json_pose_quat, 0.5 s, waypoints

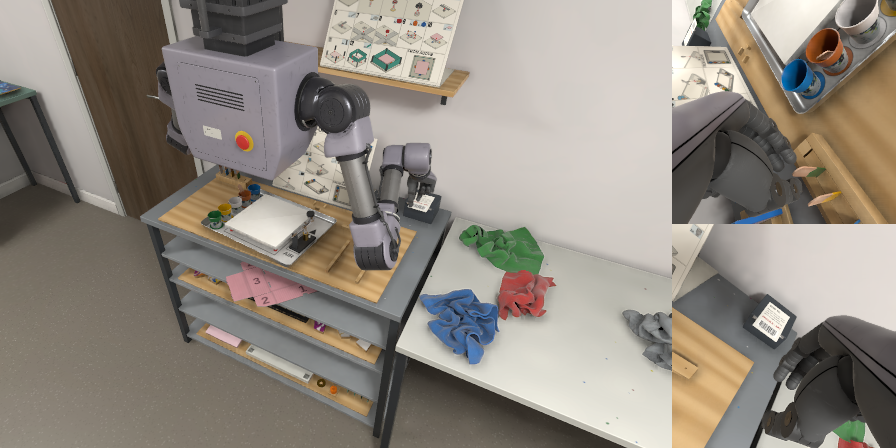R 379 -328 253, -9 0 -100, 100 -1 -9, 31, tips 15 24 124, 22 69 125, 5 70 125, -11 40 66, -27 38 59. L 483 477 111, 26 20 -95, 0 98 21, 15, tips 15 -32 124, 22 -62 125, 5 -62 125, -11 -40 66, -27 -38 60. Base. Camera -744 -595 1019, 71 34 -61, 45 -89 2
{"right": {"position": [0.379, -0.328, 0.253], "rotation": [0.031, -0.709, -0.704, 0.029], "gripper": 0.031, "thumb": [0.015, 0.024, 0.124], "index": [0.022, 0.069, 0.125], "middle": [0.005, 0.070, 0.125], "ring": [-0.011, 0.040, 0.066], "little": [-0.027, 0.038, 0.059]}, "left": {"position": [0.483, 0.477, 0.111], "rotation": [0.129, 0.012, 0.986, 0.104], "gripper": 0.015, "thumb": [0.015, -0.032, 0.124], "index": [0.022, -0.062, 0.125], "middle": [0.005, -0.062, 0.125], "ring": [-0.011, -0.040, 0.066], "little": [-0.027, -0.038, 0.060]}, "base": [0.000, 0.000, 0.000]}

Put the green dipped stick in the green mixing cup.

{"right": {"position": [0.380, -0.327, 0.254], "gripper": 0.032, "thumb": [0.015, 0.023, 0.125], "index": [0.022, 0.070, 0.125], "middle": [0.005, 0.071, 0.125], "little": [-0.028, 0.038, 0.059]}, "left": {"position": [0.481, 0.476, 0.091], "rotation": [0.129, 0.012, 0.986, 0.105], "gripper": 0.016, "middle": [0.005, -0.062, 0.124], "little": [-0.027, -0.038, 0.059]}}
